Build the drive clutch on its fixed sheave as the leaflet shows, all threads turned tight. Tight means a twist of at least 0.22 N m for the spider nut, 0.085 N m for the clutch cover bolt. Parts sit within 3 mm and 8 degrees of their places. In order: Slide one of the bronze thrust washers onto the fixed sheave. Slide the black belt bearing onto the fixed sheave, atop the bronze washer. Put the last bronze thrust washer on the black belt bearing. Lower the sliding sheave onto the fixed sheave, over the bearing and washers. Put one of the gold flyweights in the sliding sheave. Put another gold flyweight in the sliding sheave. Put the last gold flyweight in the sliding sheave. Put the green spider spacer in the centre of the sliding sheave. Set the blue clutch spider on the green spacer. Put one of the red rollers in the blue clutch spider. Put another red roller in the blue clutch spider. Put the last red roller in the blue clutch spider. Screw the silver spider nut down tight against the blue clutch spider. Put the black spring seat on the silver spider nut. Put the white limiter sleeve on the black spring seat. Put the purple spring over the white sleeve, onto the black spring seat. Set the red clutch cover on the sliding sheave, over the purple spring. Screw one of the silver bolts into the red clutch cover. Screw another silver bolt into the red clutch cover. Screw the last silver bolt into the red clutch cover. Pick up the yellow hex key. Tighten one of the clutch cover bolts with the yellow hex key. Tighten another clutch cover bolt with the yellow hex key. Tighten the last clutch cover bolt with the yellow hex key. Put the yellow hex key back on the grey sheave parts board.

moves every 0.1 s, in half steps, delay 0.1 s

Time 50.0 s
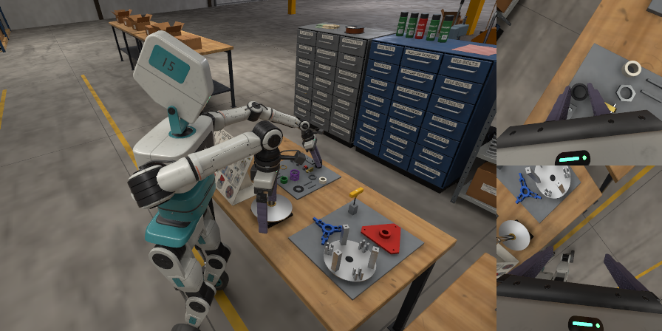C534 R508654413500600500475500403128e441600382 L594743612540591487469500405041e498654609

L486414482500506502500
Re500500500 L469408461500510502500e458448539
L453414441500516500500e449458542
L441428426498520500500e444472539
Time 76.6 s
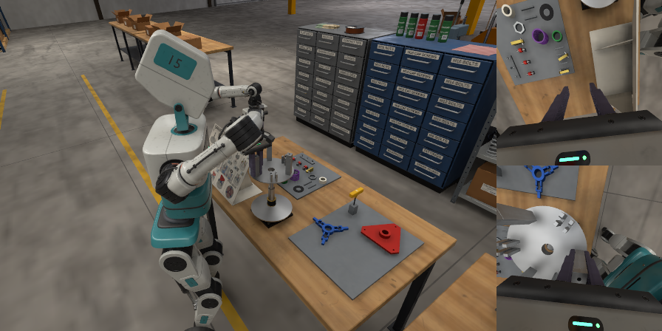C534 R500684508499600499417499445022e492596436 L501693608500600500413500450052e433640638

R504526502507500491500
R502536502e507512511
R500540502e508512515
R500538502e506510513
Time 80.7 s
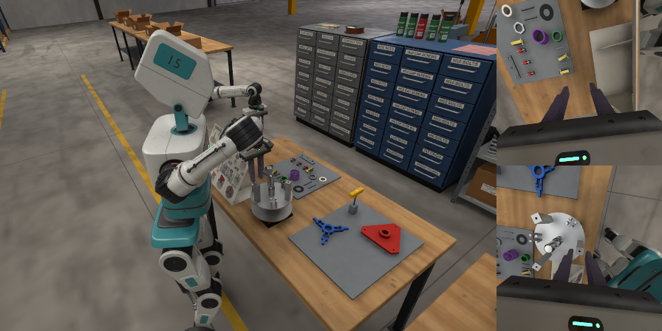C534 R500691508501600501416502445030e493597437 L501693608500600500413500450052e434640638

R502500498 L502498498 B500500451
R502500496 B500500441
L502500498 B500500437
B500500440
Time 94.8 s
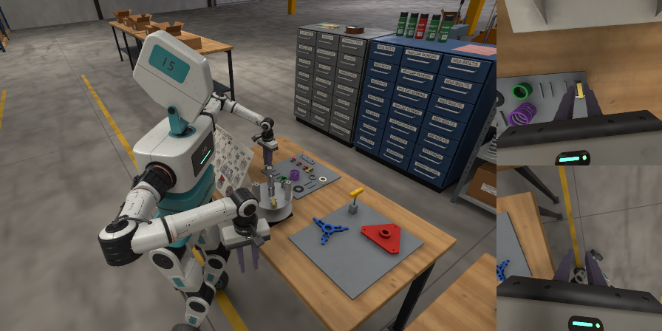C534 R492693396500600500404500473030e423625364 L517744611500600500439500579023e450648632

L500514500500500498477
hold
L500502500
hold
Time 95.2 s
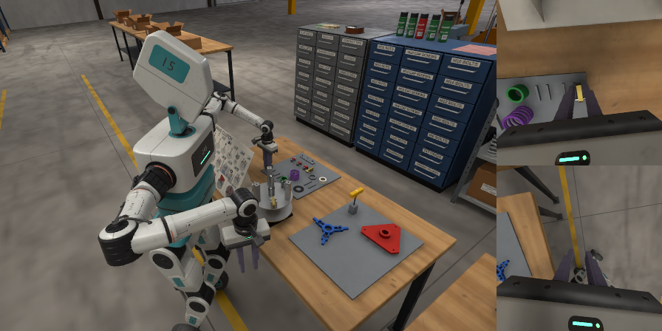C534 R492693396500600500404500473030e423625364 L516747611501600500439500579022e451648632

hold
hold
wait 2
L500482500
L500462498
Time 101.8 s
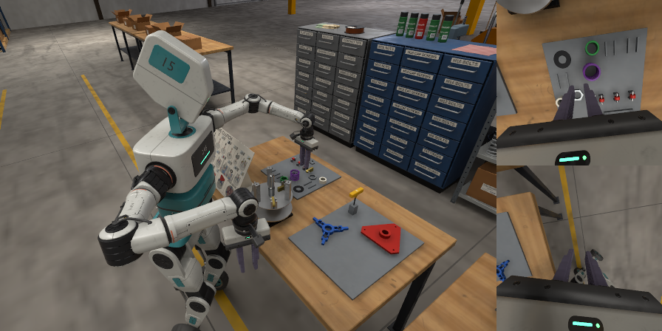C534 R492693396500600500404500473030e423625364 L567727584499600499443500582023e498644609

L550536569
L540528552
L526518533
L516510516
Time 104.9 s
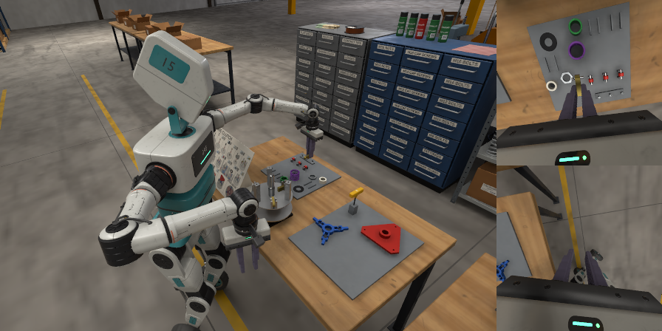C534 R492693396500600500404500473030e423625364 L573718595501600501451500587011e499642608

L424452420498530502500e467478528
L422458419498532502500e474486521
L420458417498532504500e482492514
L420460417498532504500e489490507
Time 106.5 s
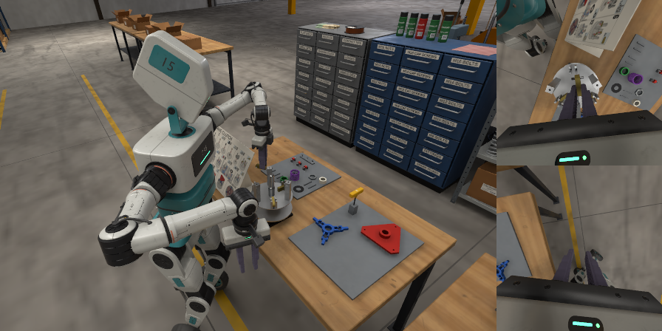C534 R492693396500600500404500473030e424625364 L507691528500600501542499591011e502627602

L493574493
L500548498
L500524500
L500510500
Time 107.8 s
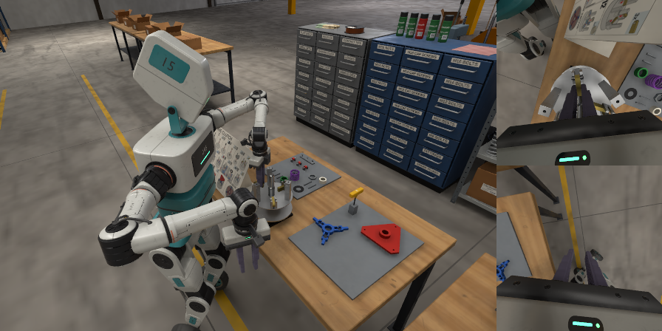C534 R492693396500600500404500473030e423625364 L505712525500600501545499589011e505636600

L500534500
L500528500
L500520500500500500510
L500510500500500500509
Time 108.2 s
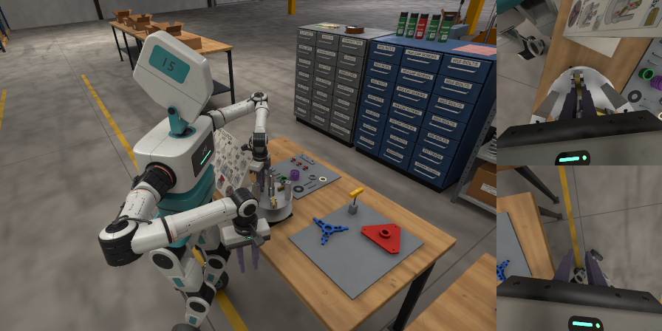C534 R492693396500600500404500473030e423625364 L505719525500600500545499589011e506638599

hold
L500500500
hold
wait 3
L500484500
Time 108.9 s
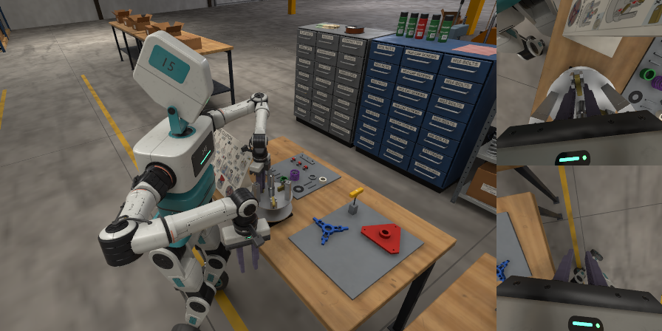C534 R492693396500600500404500473030e423625364 L505720525500600500545499589020e506639599

L500464500
L500438500
L500418500500498500500
L507402509500492500500
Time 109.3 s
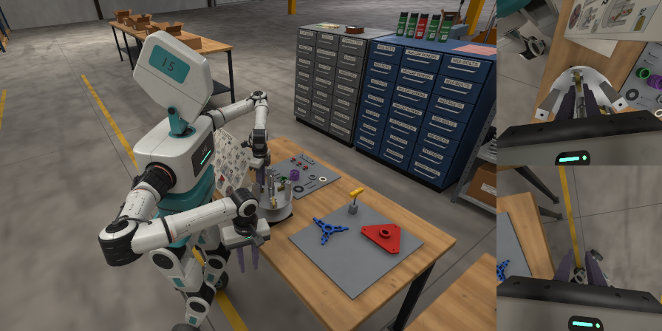C534 R492693396500600500404500473030e423625364 L505712525501600500545500589020e505636600

L515398522500482502507e474456521
L528414549500460502500
L545440573500440500513
L553476586500430502500
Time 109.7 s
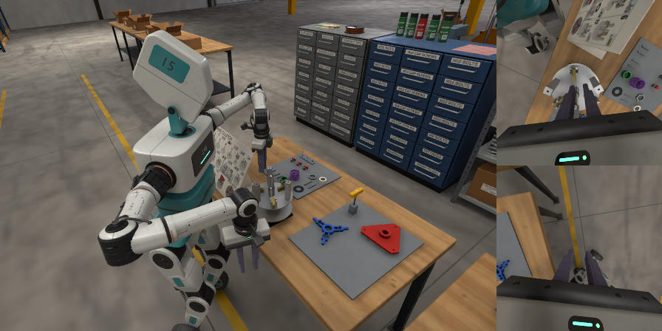C534 R492693396500600500404500473030e423625364 L509690533500600500523500597022e496629609

L555504590502426502507
L557518592502424500500
L557522592502424500506
L557526592502426500500
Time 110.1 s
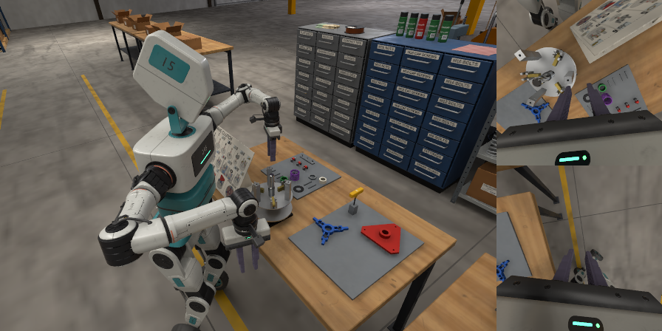C534 R492693396500600500404500473030e423625364 L520689550500600500475500597039e488634617

L557532590502426500505
L552550584502430498500
L547570575502438498500
L535590558502454498500
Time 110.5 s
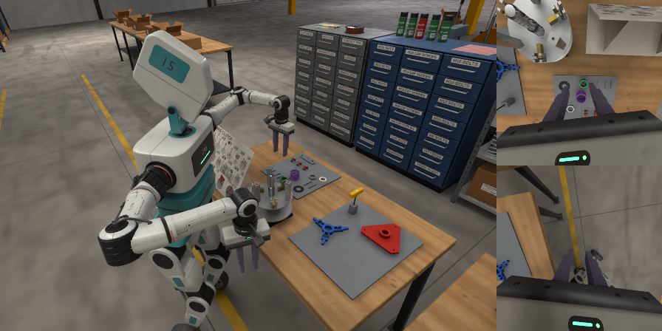C534 R492693396500600500404500473030e423625364 L532697570499600499427500568050e480639623

L523604538502470498500
Re500500500 L512610519502486498500e502510500
L505610505500496498503
L502592500500500498500
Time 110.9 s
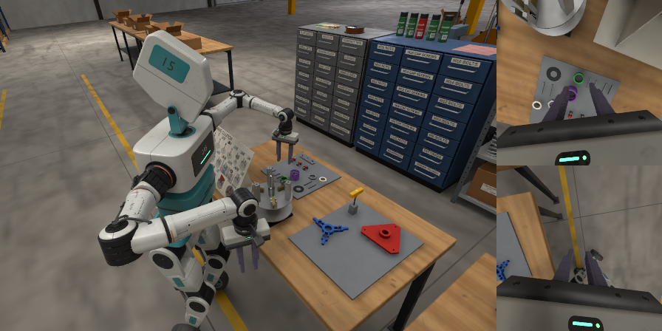C534 R492693396500600500404500473030e423625364 L537719579499600500412499548050e478643624

L500572498
L500546498
L500524498
L500510498
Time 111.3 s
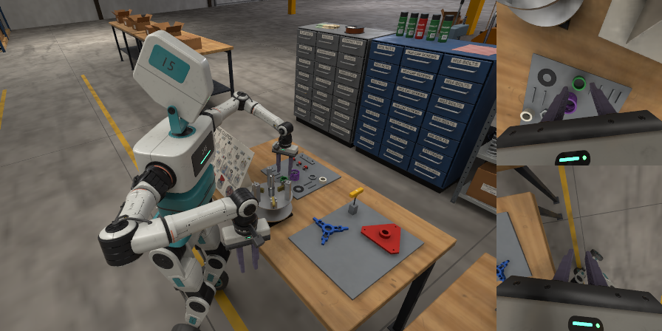C534 R492693396500600500404500473030e423625364 L538735579500600500412500547053e481645623

hold
hold
hold
hold
L500512500
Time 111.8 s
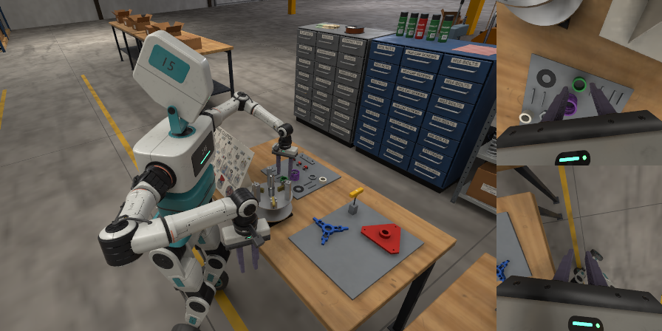C534 R492693396500600500404500473030e423625364 L538736579500600500412500547053e481645622

L500528500
L500538500
L500540502
L500530500
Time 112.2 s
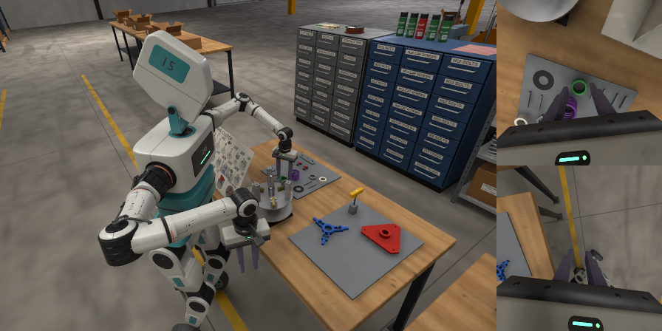C534 R492693396500600500404500473030e423625364 L538743579500600500412500548053e483646622

L500518500500500500477
hold
L500502500
hold
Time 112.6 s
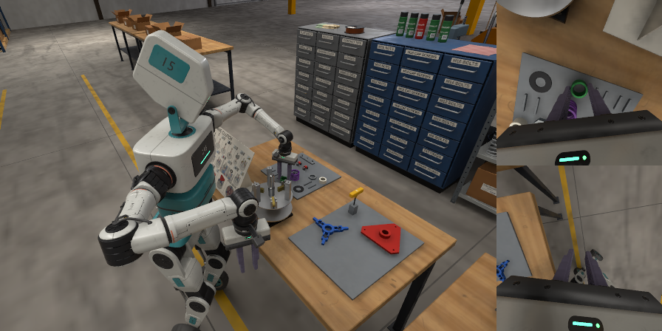C534 R492693396500600500404500473030e423625364 L538746579500600500412500548041e484647621

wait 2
L500484500
L500464500
L500438500
L500416500
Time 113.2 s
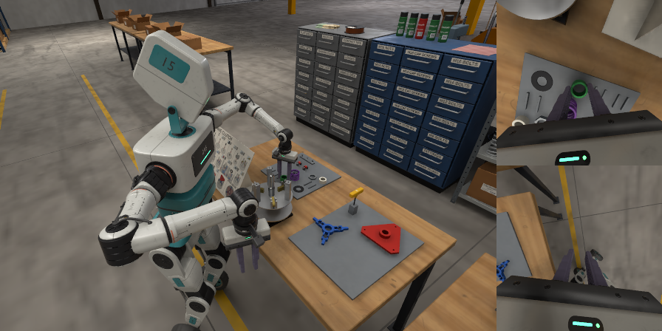C534 R492693396500600500404500473030e423625364 L538742579500600500412500548040e483647622

L500398500
L500388498
L498386496e490478503
L495386491e500476498
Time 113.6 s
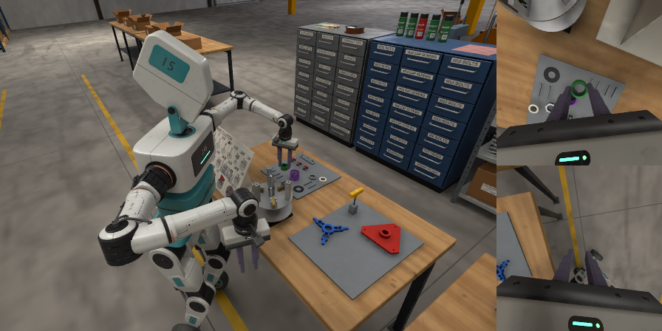C534 R492693396500600500404500473030e423625364 L538721579500600500412500548040e478644624

L490392471e511476493
L484402450
L475420426
L467442409
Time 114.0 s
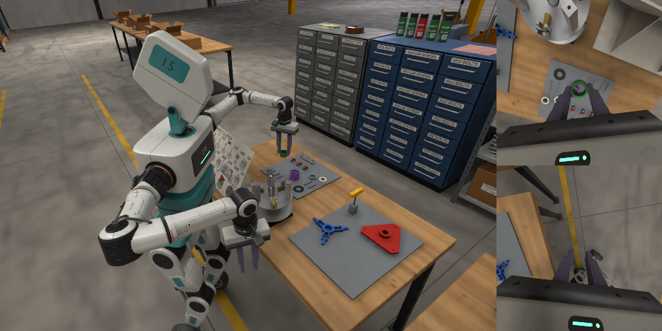C534 R492693396500600500404500473030e423625364 L536697573500600500412500548040e480638623

L464462398
L463474392e549464458
L463480392e550462450
L463482392e553466441
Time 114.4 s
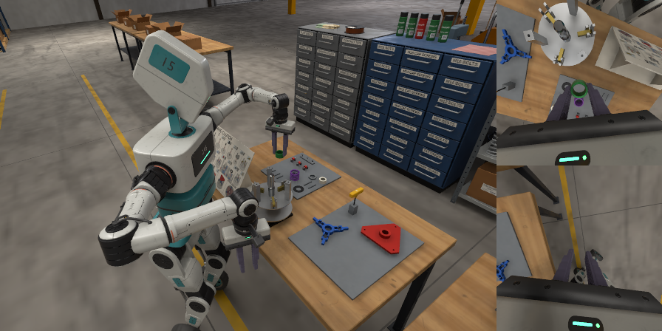C534 R492693396500600500404500473030e423625364 L528687551500600501412500548040e490631615

L463486392e553468435
L463490396e547466434
L470502415
L479514438
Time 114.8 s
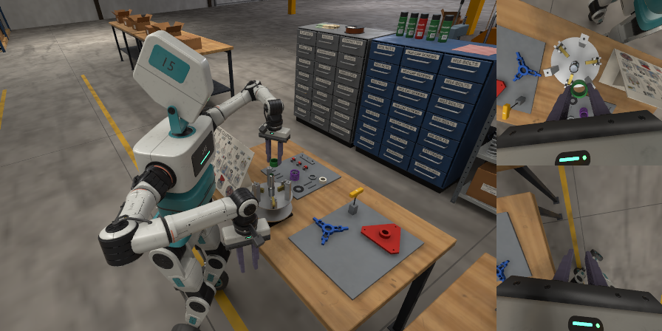C534 R492693396500600500404500473030e424625364 L520684528500600501412499548040e502623600

L490520467
L499516490
L500510500
hold
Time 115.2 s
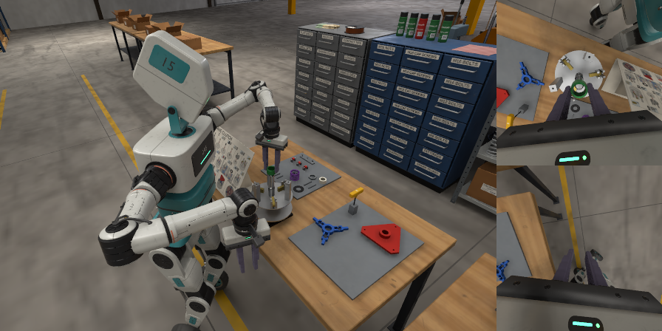C534 R492693396500600500404500473030e423625364 L517687519500600500412499548040e506623593

hold
hold
hold
L500512500
L500524500
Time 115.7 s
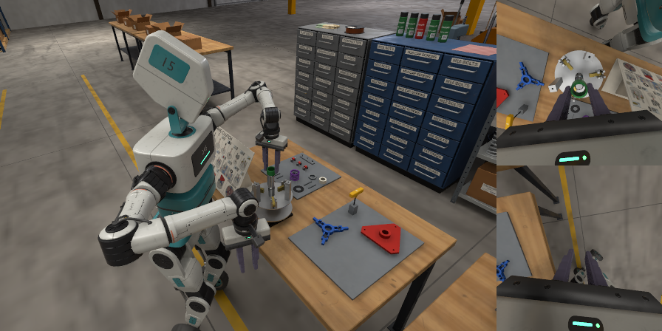C534 R492693396500600500404500473030e423625364 L517688519500600500412500548040e506623593

L500536500
L500544500
L500548500
L500548500
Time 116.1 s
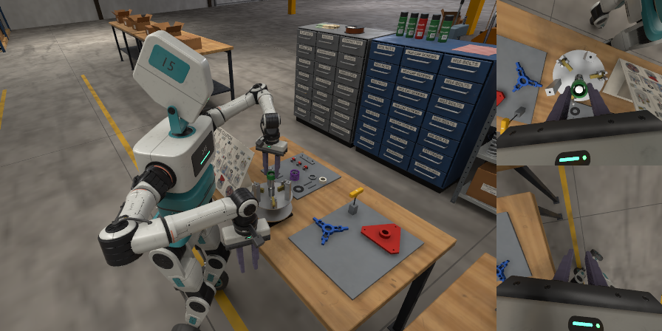C534 R492693396500600500404500473030e423625364 L517695519500600500412500548040e507626593

L500540500
L500530500e502506500
L500526500
L500524500
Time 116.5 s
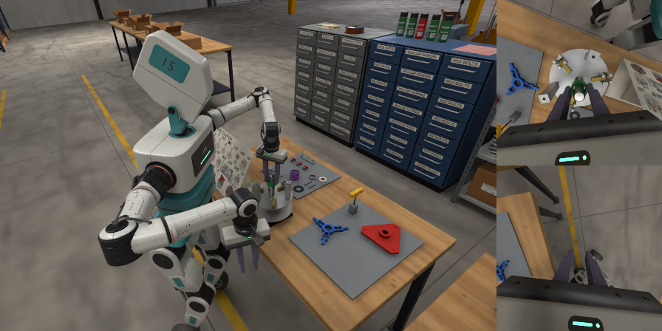C534 R492693396500600500404500473030e423625364 L517705519500600500412500548040e508630593

L500528500
L500532500
L500542500
L500548500
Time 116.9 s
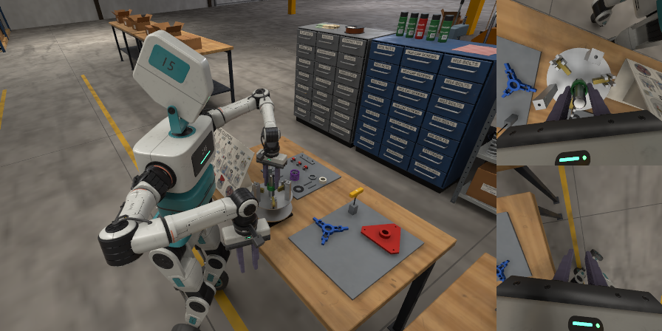C534 R492693396500600500404500473030e423625364 L517711519500600500412499548040e509632593

L500538500
L500522500500500498510
L500510500
hold
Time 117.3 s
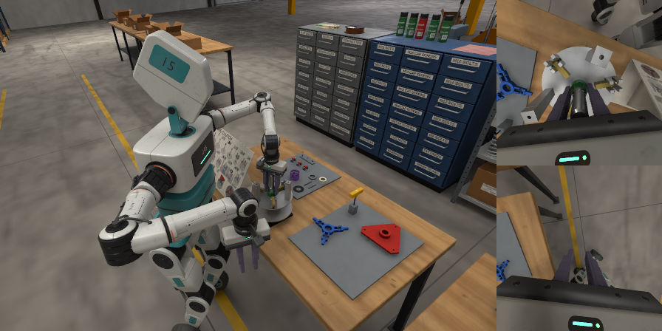C534 R492693396500600500404500473030e423625364 L517719519500600500412500548040e510636592

hold
hold
hold
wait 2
L500484500
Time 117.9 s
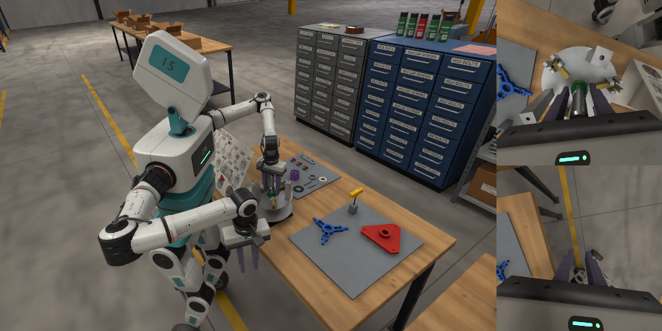C534 R492693396500600500404500473030e423625364 L517719519500600500412500548050e510636592

L500464500
L500438500e493470505
L500416500e489458507
L502400500e488454503
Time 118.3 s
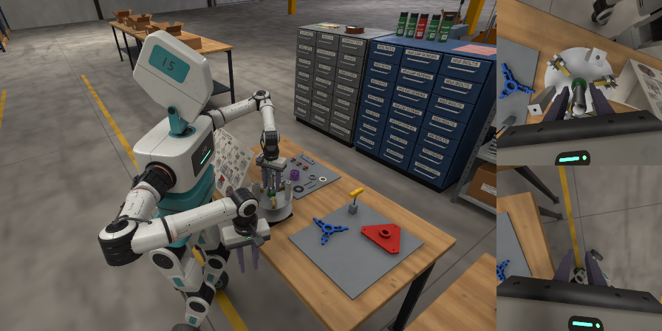C534 R492693396500600500404500473030e423625364 L517711519500600500412500547050e509633593

L506390497500498502497e490454497
L523394489500486502497e496458484
L546412478500474500500e502458470
L574458465500460500500
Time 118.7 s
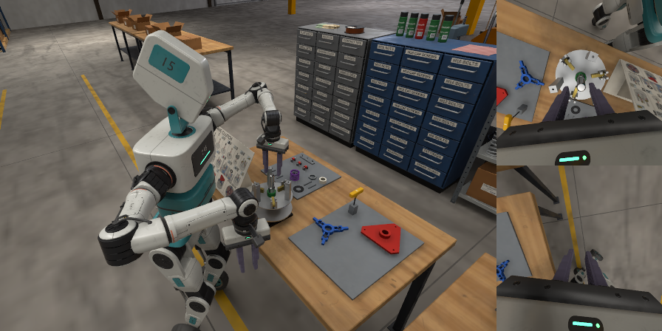C534 R492693396500600500404500473030e423625364 L519688518500600500410500543047e507623593

L594506457500448502496
L599538456500444500500
L598552458502444498500
L596558456500446498500
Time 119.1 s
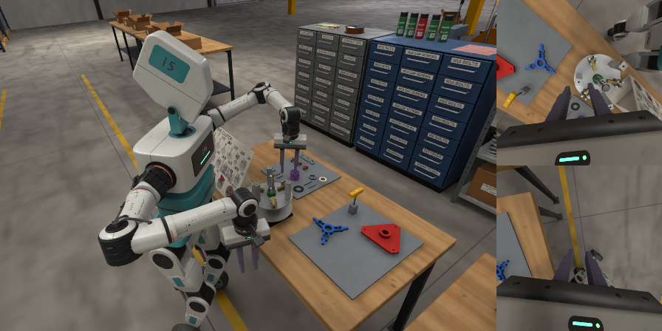C534 R492693396500600500404500473030e423625364 L538686510499600500400499509043e512621580

L596560456500448498496
L592566459500450498500
L586574462500452498500
L575588467500458496500
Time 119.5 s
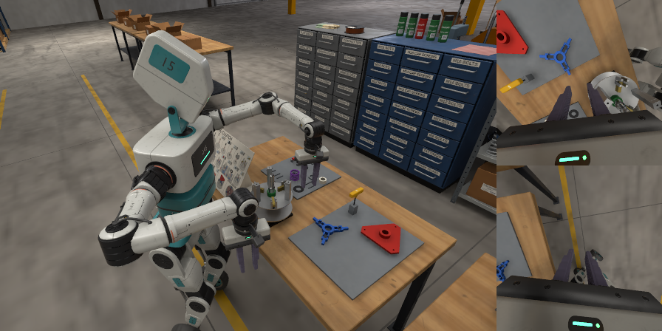C534 R492693396500600500404500473030e423625364 L558698500498600500405498470039e518628563

L559600475500466496500
L542608483500478496500
L527610491502486496500
L514596496
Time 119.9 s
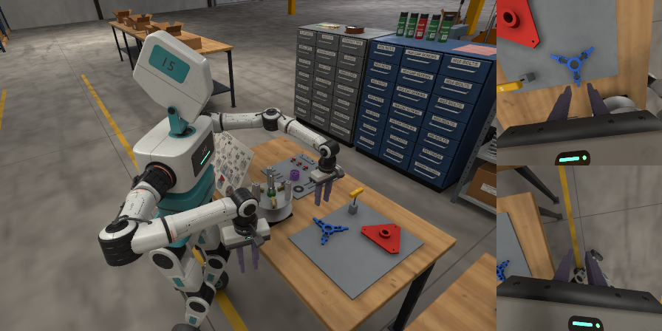C534 R492693396500600500404500473030e423625364 L571718494498600499416498446039e520641548

L504576500
L500550502
L500528500
L500512498
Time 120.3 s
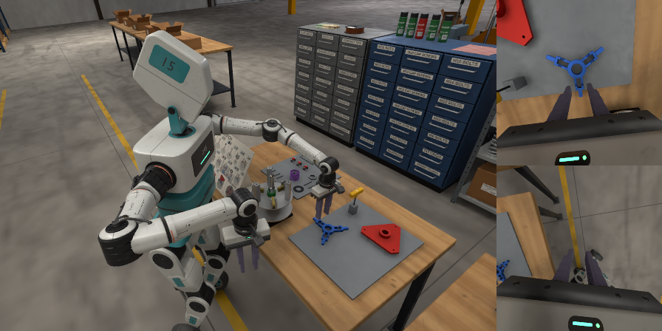C534 R492693396500600500404500473030e423625364 L572735494499600500417499444039e519650544

hold
hold
hold
hold
L500516502
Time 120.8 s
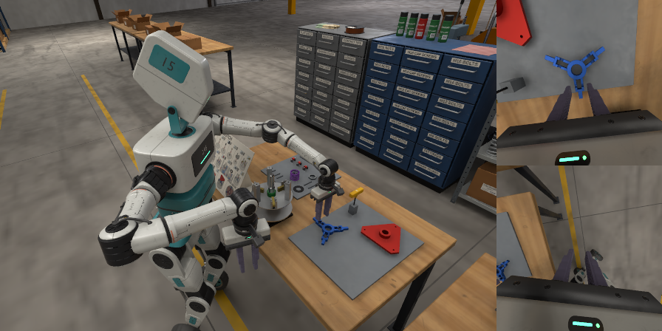C534 R492693396500600500404500473030e423625364 L572736494500600500417500444039e519651544

L500534502
R500500500 L500548500
L502550500
L500538502
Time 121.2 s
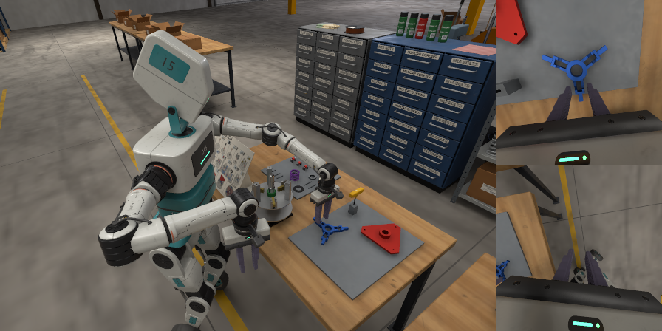C534 R492693396500600500404500473030e423625364 L572744494499600500417500444039e518657541

L500524500500502498475
hold
hold
hold
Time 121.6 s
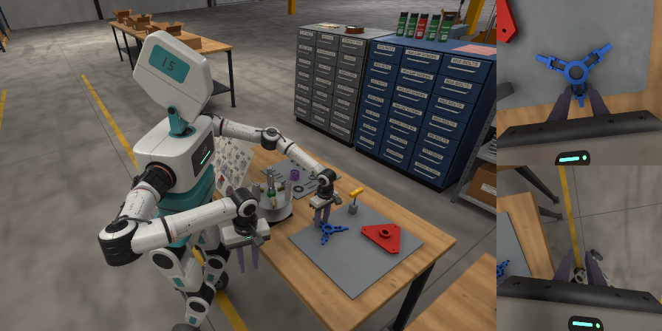C534 R492693396500600500404500473030e423625364 L572749494500600500417500445026e517658540

L500500500
hold
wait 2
L500482500
L500460500
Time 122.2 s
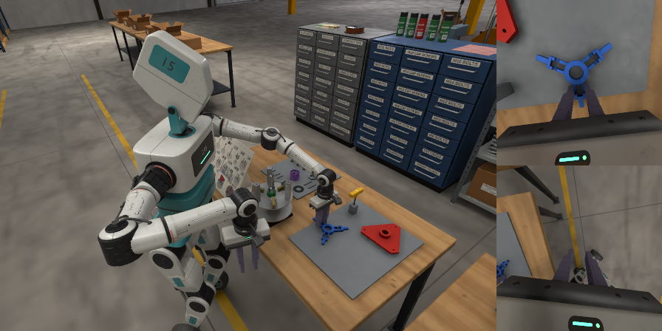C534 R492693396500600500404500473030e423625364 L572748494500600500417500445027e517658540

L502430500
L500406500e511438521
L500388500
L498380500
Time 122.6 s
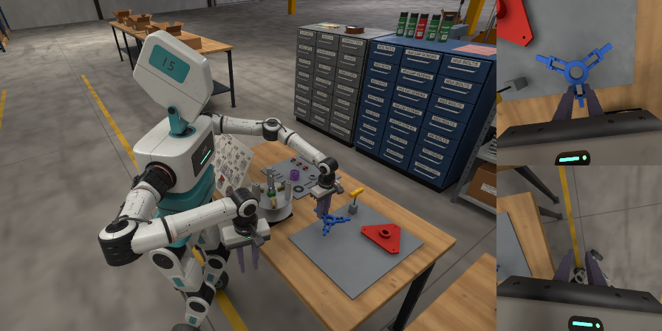C534 R492693396500600500404500473030e423625364 L572731494501600500417501445027e519649545

L492376503498498502500
L483378508500496502500
L460390519500490500500
L437406528500484500500
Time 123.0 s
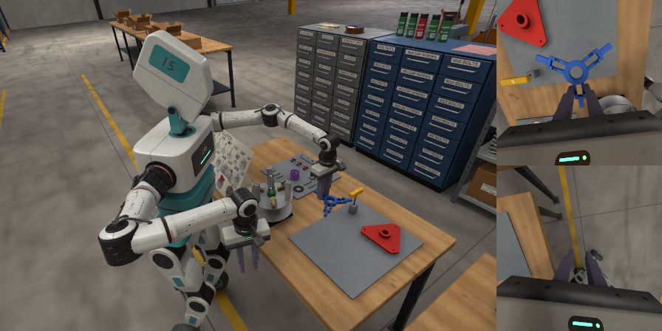C534 R492693396500600500404500473030e423625364 L570705495500600500418500443027e519634550

L416430540500480502500
L399454546500478502500
L391470549498476502500e473466592
L387478552498474504500e468472586
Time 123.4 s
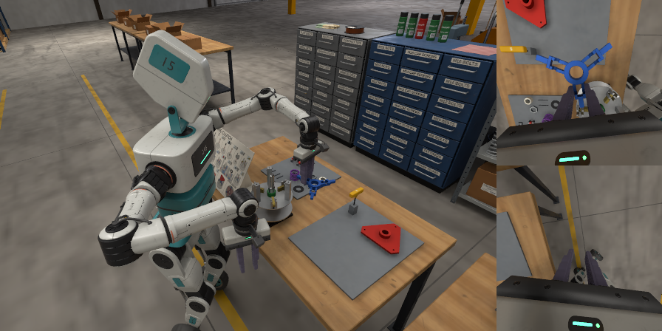C534 R492693396500600500404500473030e423625364 L550691504502600500428501431027e516623569

L387482552500474504500e465480581
L387484552500474502500e464484571
L389486549500474502500e462488567
L393490549500476504500e463492559
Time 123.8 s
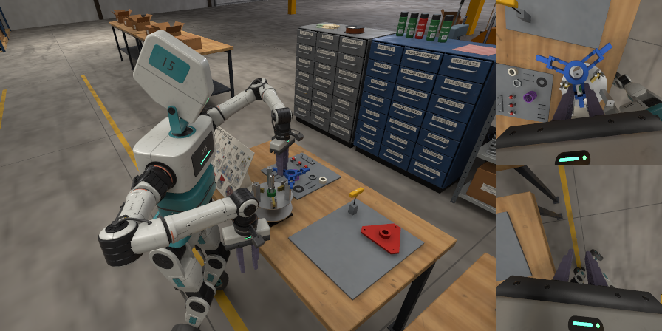C534 R492693396500600500404500473030e423625364 L526687516502600499443500418027e508617587

L410502541500480504500e469498548
L431514530500484502500
L462520517
L486518504
